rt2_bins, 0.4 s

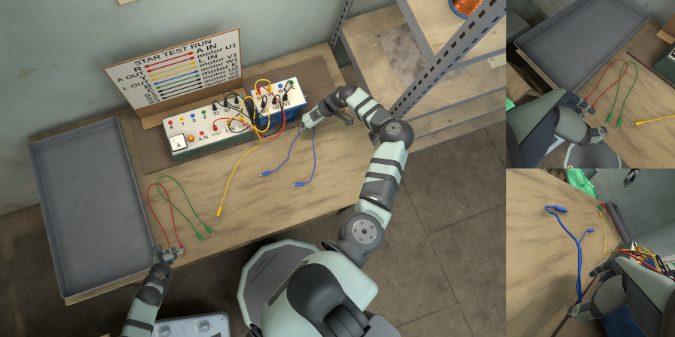R 409 -481 871, 10 -3 -99, 32 95 1, 42, tips 13 2 104, 12 76 105, 6 37 62, -8 34 55. L 429 151 1012, -7 -75 -65, -57 -51 65, 17, tips 13 -19 104, 13 -60 105, 5 -37 62, -8 -34 56. Base. Camera 220 25 2268, 16 -17 -97, -74 -68 0

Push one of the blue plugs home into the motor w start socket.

0 130 130 161 135 124 90 156 128 134 128 128 122 128 128 128 128 128 128 128 128 128 128 128 128 128 200 128 128 128 128 128 128 128 128 128 128 128 128 128 128 128
